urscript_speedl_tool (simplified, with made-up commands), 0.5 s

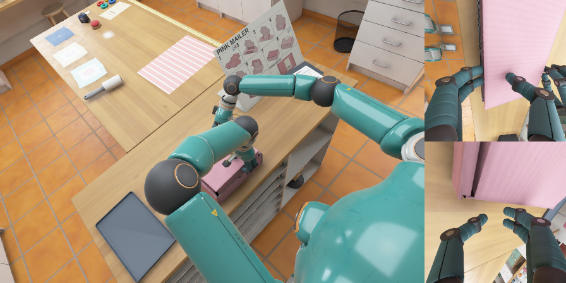R -128 804 549, -40 84 -36, -33 -50 -80, 27, tips 0 -22 146, 12 22 147, -12 21 146. L -36 756 412, -12 98 13, -66 -18 73, 38, tips 0 27 145, 12 -28 146, -12 -28 147. Base. Camera 1697, -15 82 55, 98 18 0

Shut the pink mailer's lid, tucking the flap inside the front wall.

right: speedl(in_tool([0.002, -0.013, -0.022, 0.02, 0.00, -0.02]), a=5)
right: rq_move(201)
right: set_thumb([0.000, 0.000, 0.000])
right: set_index([0.000, 0.000, 0.000])
right: set_middle([0.000, 0.000, 0.000])
left: speedl(in_tool([0.003, 0.008, 0.009, 0.37, 0.00, -0.04]), a=5)
left: rq_move(195)
left: set_thumb([0.000, 0.000, 0.000])
left: set_index([0.000, 0.000, 0.000])
left: set_middle([0.000, 0.000, 0.000])
set_base([0.000, 0.000, 0.000])
